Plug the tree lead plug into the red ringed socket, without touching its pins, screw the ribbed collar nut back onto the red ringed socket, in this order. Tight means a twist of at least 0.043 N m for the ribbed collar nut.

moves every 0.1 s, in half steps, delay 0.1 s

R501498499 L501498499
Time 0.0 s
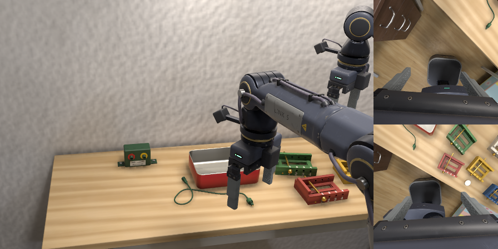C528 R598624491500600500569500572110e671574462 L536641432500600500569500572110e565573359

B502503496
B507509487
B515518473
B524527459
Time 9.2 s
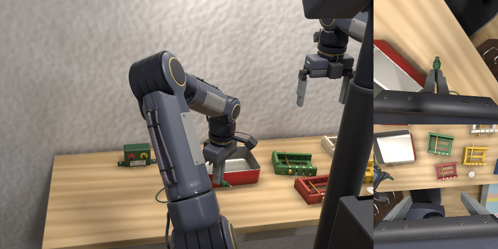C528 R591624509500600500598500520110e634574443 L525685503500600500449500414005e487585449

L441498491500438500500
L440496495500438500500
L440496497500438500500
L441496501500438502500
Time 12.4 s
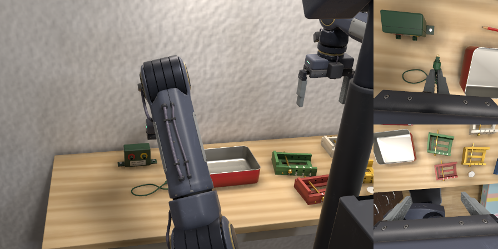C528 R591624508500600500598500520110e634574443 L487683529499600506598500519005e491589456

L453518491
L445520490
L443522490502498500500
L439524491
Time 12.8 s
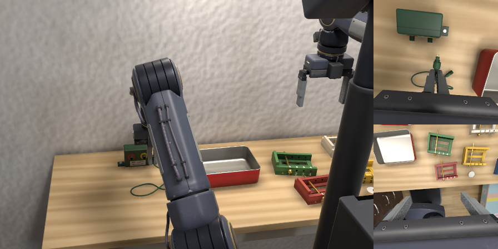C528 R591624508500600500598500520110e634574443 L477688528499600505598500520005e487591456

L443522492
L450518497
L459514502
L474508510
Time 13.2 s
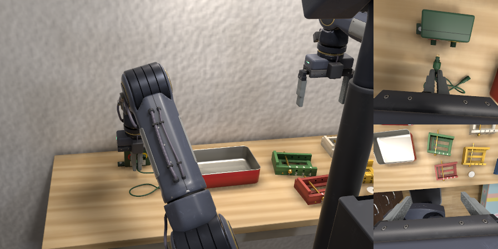C528 R591624508500600500598500520110e634574443 L466692527499600506598500520005e481594457

L490502513
L499498510
hold
hold
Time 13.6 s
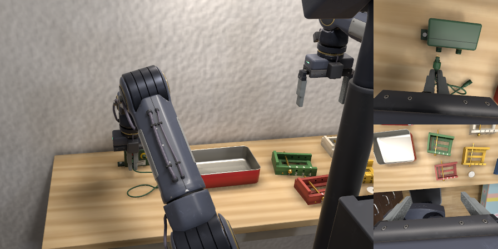C528 R591624508500600500598500520110e634574443 L463693529499600506598500520005e480596459

hold
hold
L500500502
L499500504
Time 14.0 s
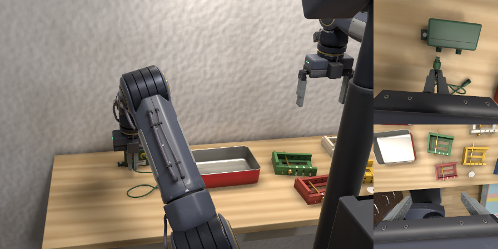C528 R591624508500600500598500520110e634574443 L463693529499600506598500520005e480596459

L499500504
L499500504
L499498506
L499498508
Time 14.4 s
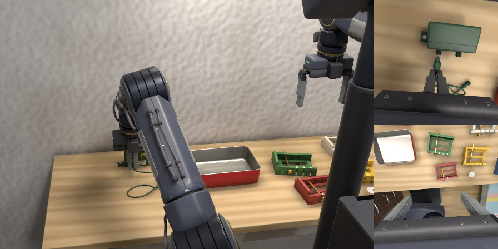C528 R591624508500600500598500520110e634574443 L463694530499600506598500520005e480597460

L499498508
L499500508
L499498508
L499498510
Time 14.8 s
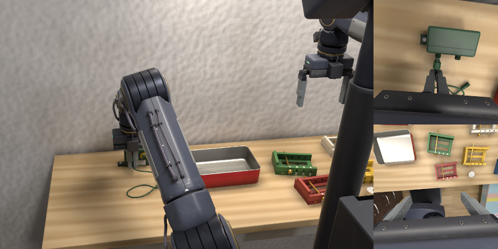C528 R591624508500600500598500520110e634574443 L463694532499600506598500520005e480599461

hold
hold
hold
hold
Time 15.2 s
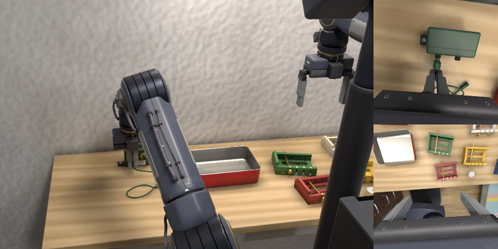C528 R591624508500600500598500520110e634574443 L463694532499600505598500520005e480599461

hold
hold
L498496512
L497498518
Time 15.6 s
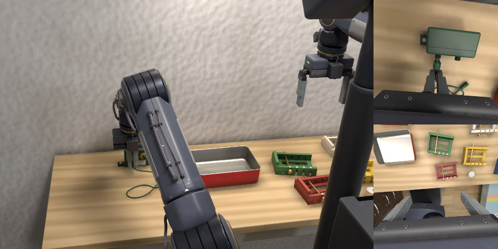C528 R591624508500600500598500520110e634574444 L463694532499600505598500520005e480599462

L496496524
L494498525
hold
hold
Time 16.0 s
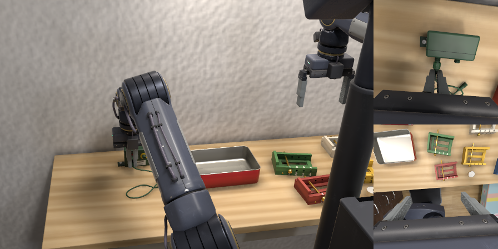C528 R591624508500600500598500520110e634574444 L463694533500600503598500520005e480601463

hold
hold
L499498510
L499498504
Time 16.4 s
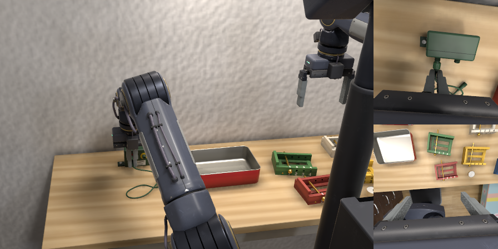C528 R591624508500600500598500520110e634574444 L463694533500600503598500520005e480601463

L500498498
L501498496
L501498494
hold
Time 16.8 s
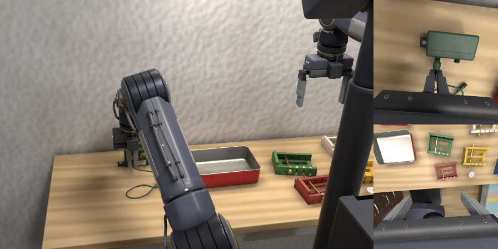C528 R591624509500600500598500520110e634574444 L463694533499600506598500520005e480599462

hold
L501496496500500500520
hold
L501498494
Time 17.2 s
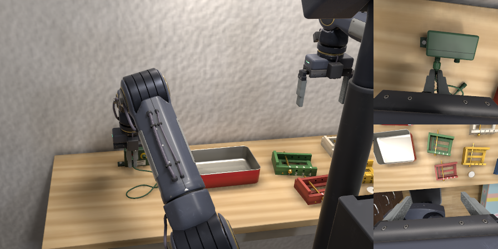C528 R591624509500600500598500520110e634574443 L463694533499600507598500520005e480599461

hold
L501498496
hold
L502500500500500498500
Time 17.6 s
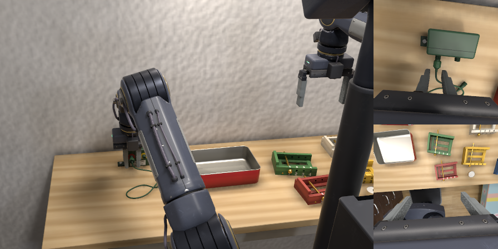C528 R591624508500600500598500520110e634574443 L463693533499600507598500520025e480599461

L502498502501500490500
L499498504505500481500
L499500506507500469500
L501500506510500459500
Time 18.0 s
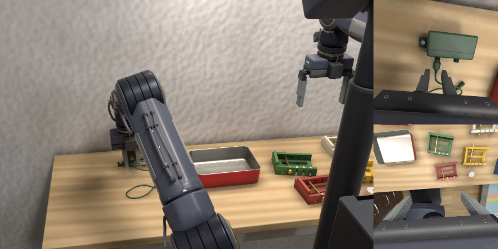C528 R591624508500600500598500520110e634574443 L463693534508599508597490520025e477600461

L501500506511500455500
L499498504511500455500
L501498504511498453500
L501496504513498453500
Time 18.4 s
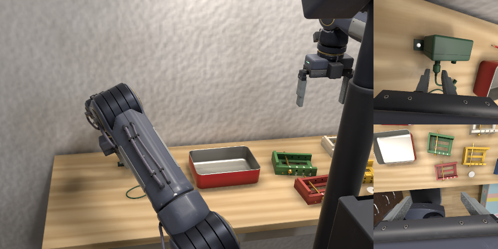C528 R591624508500600500598500520110e634574443 L463694535539591515589459518025e466607458

L503498505513500455500
L501498506511500453500
L503498507511500453500
L501498504510498457500
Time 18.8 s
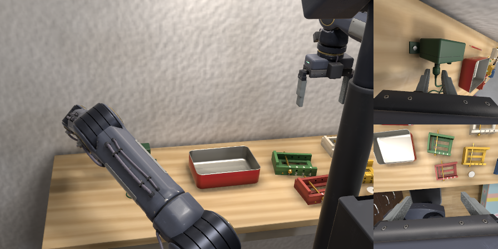C528 R591624508500600500598500520110e634574443 L463693537565572522571431515025e455619457

L502496502510498463500
L502496502506500473500
L504498501504500484500
hold
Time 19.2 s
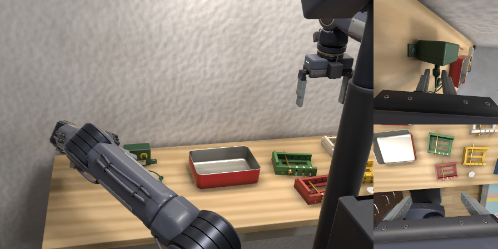C528 R591624508500600500598500520110e634574443 L463693537580553526552416511025e450632457

L502498498
hold
L500498498500500502495
L502498498
L502498498500500500500
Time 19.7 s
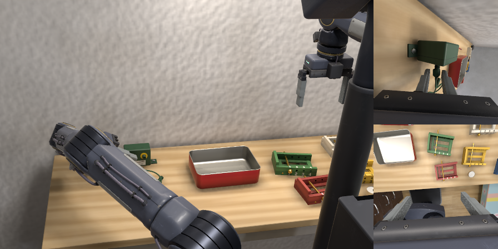C528 R591624508500600500598500520110e634574443 L463693537581553527552415510025e449633457

L502498498500500500495
hold
L500500498500500500495
hold
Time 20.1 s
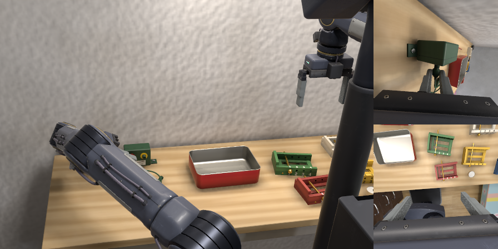C528 R591624508500600500598500520110e634574443 L463693537581553527552415510016e449632457

hold
hold
L500500500506490503500
L502500502510482503500
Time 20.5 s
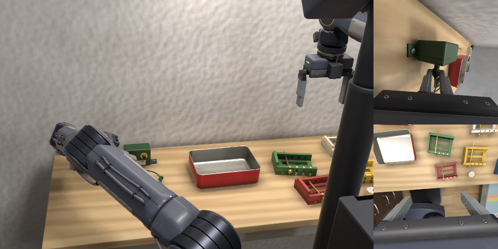C528 R591624508500600500598500520110e634574443 L463693538581552527552415510015e449633457

L500500500508486503500
L500500500
L500500502
L499500506
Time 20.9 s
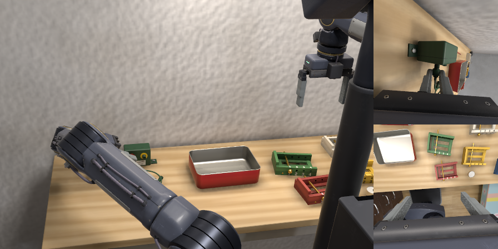C528 R591624508500600500598500520110e634574443 L463693538578552536552415510015e447628453

L499500508
L499500508
L499500510
L498500512
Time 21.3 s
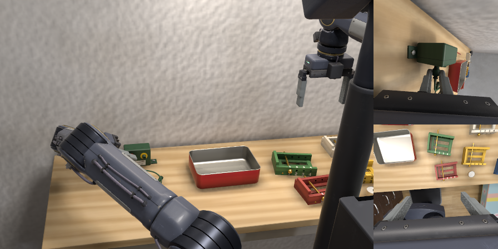C528 R591624508500600500598500520110e634574443 L463693539578552535552415510015e448630454

hold
hold
L497502504500498512500
L497502504496498528500
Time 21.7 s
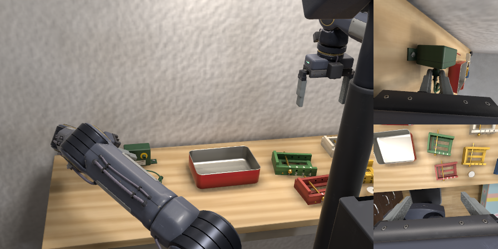C528 R591624508500600500598500520110e634574444 L463693540578552535552415510015e448630455

L497504504493498546500
L497504504492498555500
L497504504489498561500
L497504504489500563500
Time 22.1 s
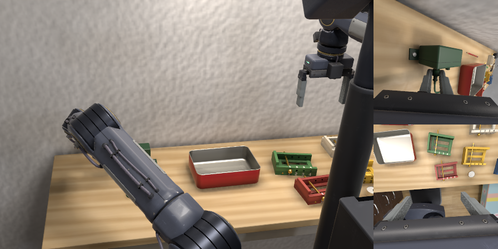C528 R591624508500600500598500520110e634574444 L463693540557576531576437515015e454618455

L498504502491500563500
L498504502491500561500
L498502502491500563500
L498502502489500561500
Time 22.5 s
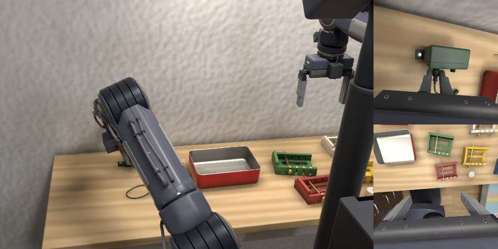C528 R591624508500600500598500520110e634574444 L462694540517596524596478519015e469604458

L498502502489502561500
L498502502489502559500
L498502502491502561500
L498502502489502561500
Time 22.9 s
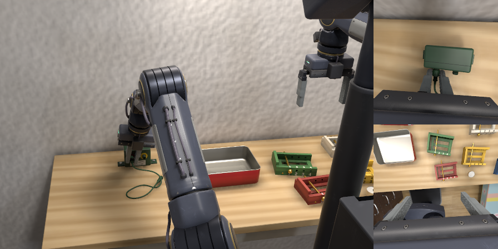C528 R591624508500600500598500520110e634574444 L461694540474595515596522519015e489598464

L498500502489502561500
L498500502489502559500
L498500502489502559500
L498500502489502559500
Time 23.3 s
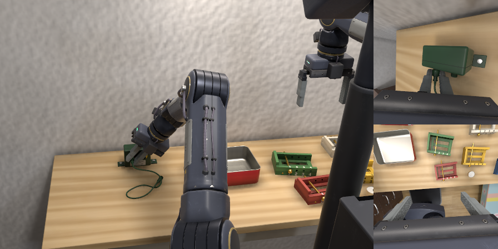C528 R591624508500600500598500520110e634574444 L460693540436576508576563515015e513602472

L500500502491502547500
L500498502495502534500
L502500502497502518500
L502500502
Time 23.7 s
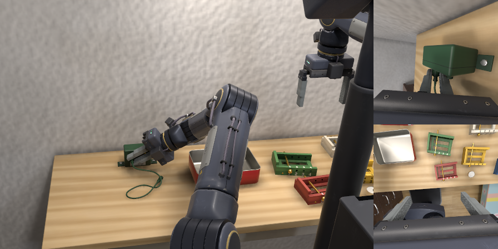C528 R591624509500600500598500520110e634574444 L460693539415552505553584510015e530614478

hold
hold
L502500502502502500510
L502500502502502500508
hold
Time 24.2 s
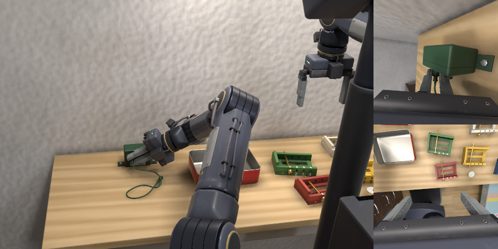C528 R591624508500600500598500520110e634574443 L460693539414551504551585510015e532615478

L502500502500500498500
hold
hold
L500498498503500490500
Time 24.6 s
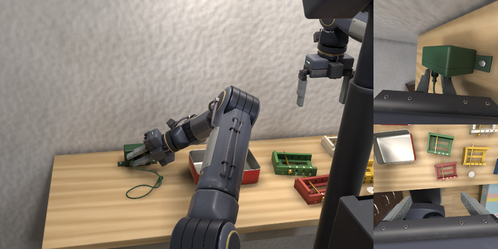C528 R591624509500600500598500520110e634574443 L460693540414552505552585510023e531616478

L501500496506500473500
L501502496510500449500
L503504496513500425500
L503504496515500411500
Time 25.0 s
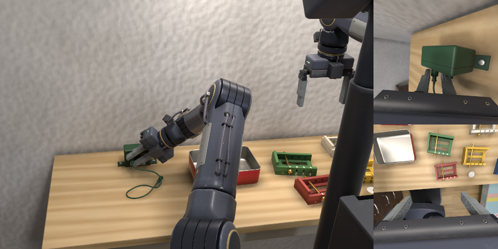C528 R591624509500600500598500520110e634574443 L461694540426567507567573513023e523608475

L502500498518500408500
L504500501518500406500
L506498501518500406500
L506496499518500406500
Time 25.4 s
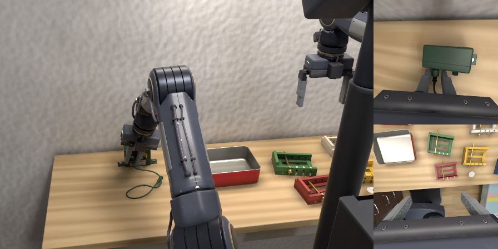C528 R591624508500600500598500520110e634574443 L461695540479596516597518519023e490598464

L506496499518500406500
L506496499520500404500
L506496501520500404500
L504494499517500414500
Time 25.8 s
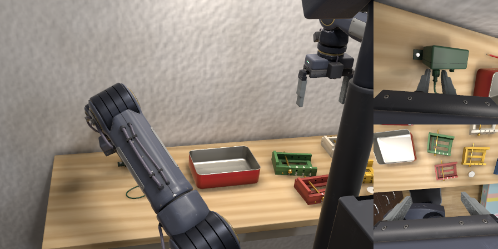C528 R591624508500600500598500520110e634574443 L462694540541587529587453517023e462609456

L504496499514500433500
L503498496509500455495
L503498496505500477500
hold
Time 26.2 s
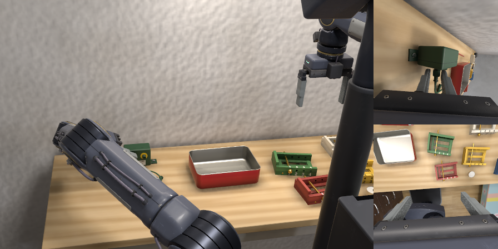C528 R591624508500600500598500520110e634574443 L463693540576555536555417511023e448628454

L504498499500502498495
L502500498500502500495
hold
L500502498500498502495
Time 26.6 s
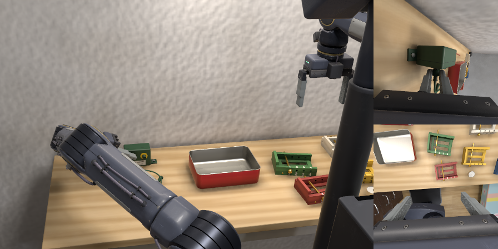C528 R591624508500600500598500520110e634574443 L463693540578551536552415509015e448630454

hold
L500502498497500510500
L500504498495500523500
L500504498491500545500
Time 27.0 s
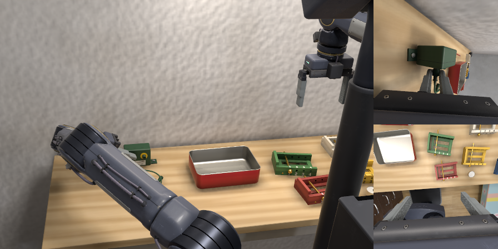C528 R591624508500600500598500520110e634574443 L463693540577553536553416510015e448629454

L500506498487500563500
L500506498485500577500
L498506498484500581500
L498506498484500579500
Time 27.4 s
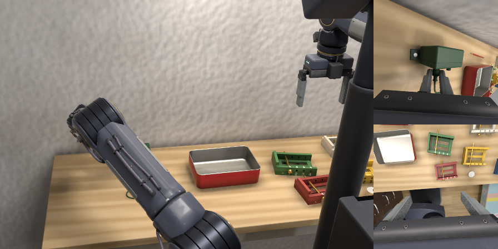C528 R591624508500600500598500520110e634574443 L462693540549582531582445516015e458612455

L498506498485502577500
L498506498484502579500
L496504497484502579500
L496504497485502577500
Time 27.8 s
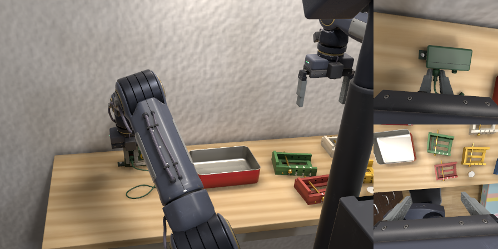C528 R591624508500600500598500520110e634574444 L461694540495598520598501519015e481599461

L496504497484502579500
L496502497484500579500
L496502497485500577500
L498500498488502569500
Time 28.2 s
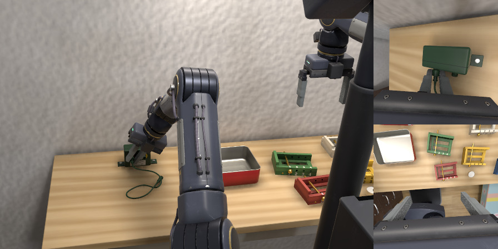C528 R591624508500600500598500520110e634574444 L461693540443581510582556516015e511601471

L498500498490502555500
L500500498493500533510
L500500498496500516508
hold
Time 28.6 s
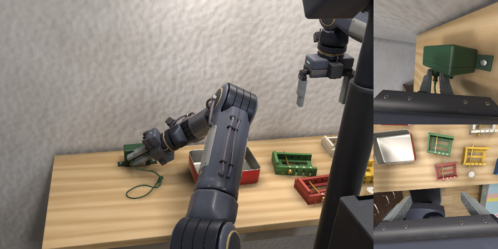C528 R591624509500600500598500520110e634574443 L460693540415553505553584511015e531614478

hold
L500502498502500488500
L500502498506500471500
L501504496510500449500
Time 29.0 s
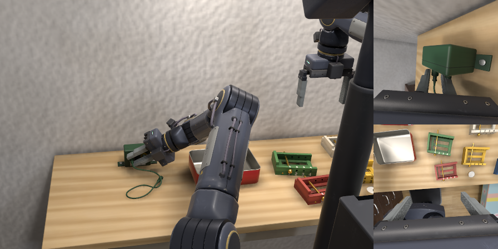C528 R591624509500600500598500520110e634574443 L460693540416554505554584510023e530614478

L501504496513500425500
L502504498517500412500
L504500501518500408500
L506500501518500406500
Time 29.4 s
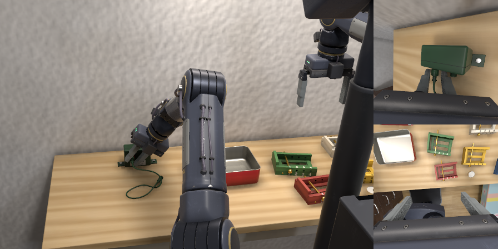C528 R591624508500600500598500520110e634574443 L461694539449585511586549516023e507600470

L504498501518500406500
L504496501518500404500
L506494501518500406500
L506496499518500404500
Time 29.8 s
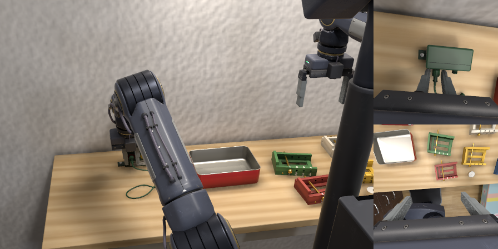C528 R591624508500600500598500520110e634574443 L462694540511597523597485519023e474601459

L506496499518500404500
L504496499519500414500
L502494498516500432500
L502496498510500457500
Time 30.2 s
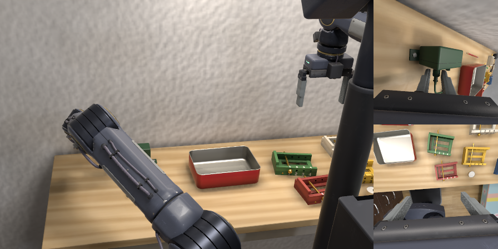C528 R591624508500600500598500520110e634574443 L463694540566568534568428514023e452621454

L502498498503500478500
L504498499
hold
hold
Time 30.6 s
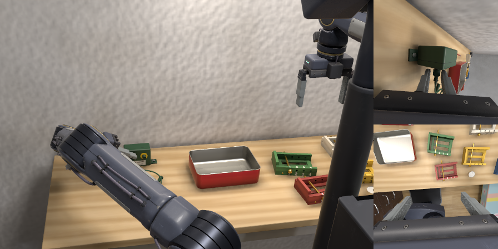C528 R591624508500600500598500520110e634574443 L463693540578552536552415510023e448630454

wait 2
L504500499
hold
L504498501
hold
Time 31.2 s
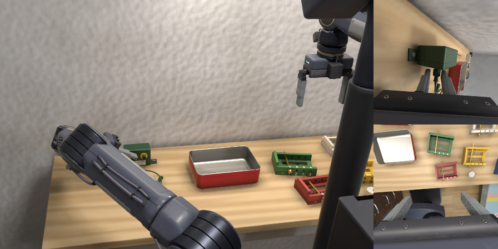C528 R591624508500600500598500520110e634574443 L463693540578552536552415510023e448630454

L502498498
L502498498500500500495
L500498498
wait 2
L502498498500500500495
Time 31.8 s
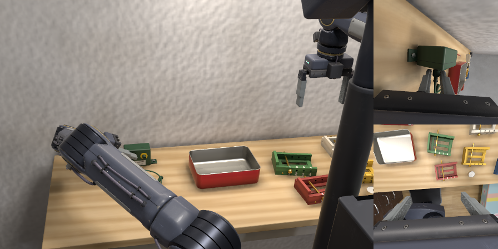C528 R591624508500600500598500520110e634574443 L463693540578552536552415510018e448630454

hold
L500500498500500500495
hold
L500500498499500504500
L500500498497500518500
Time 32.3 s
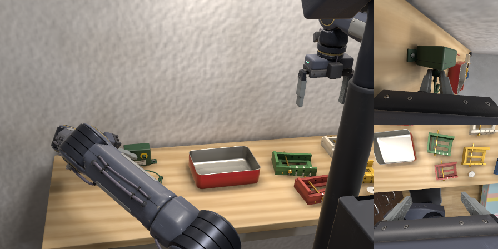C528 R591624508500600500598500520110e634574443 L463693540578551536552415510015e448630454

L500502498495500534500
L500504498490500553500
L498504498486500571500
L498504498484500579500
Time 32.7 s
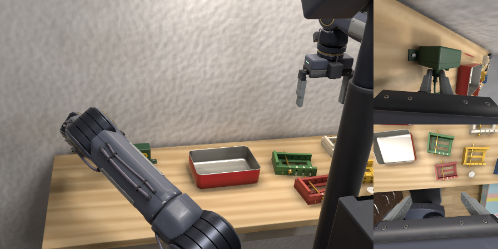C528 R591624508500600500598500520110e634574443 L463694540560573533574434514015e452620454

L498502498484502579500
L498502498485502577500
L499500496487502577500
L501500496487502575500
